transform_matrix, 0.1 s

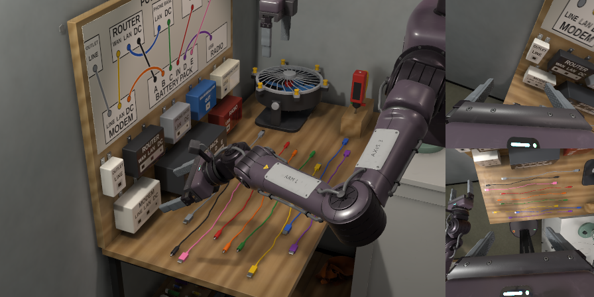R 442 37 532, 0 0 -100, 0 -100 0, 110. L 583 325 242, 83 7 -56, 22 -95 21, 110. Base. Camera -75 1396 1085, 38 -78 -50, -90 -43 -1
right matrix: 1.000 0.000 -0.002 0.442 0.000 -1.000 -0.002 0.037 -0.002 0.002 -1.000 0.532; gripper: 0.110
left matrix: 0.517 0.221 0.827 0.583 0.297 -0.952 0.069 0.325 0.803 0.210 -0.558 0.242; gripper: 0.110
base: 0.000 0.000 0.000

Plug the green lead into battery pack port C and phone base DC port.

right matrix: 1.000 0.000 -0.001 0.442 0.000 -1.000 -0.001 0.038 -0.001 0.001 -1.000 0.531
left matrix: 0.535 0.384 0.753 0.565 0.366 -0.908 0.204 0.317 0.762 0.167 -0.626 0.203
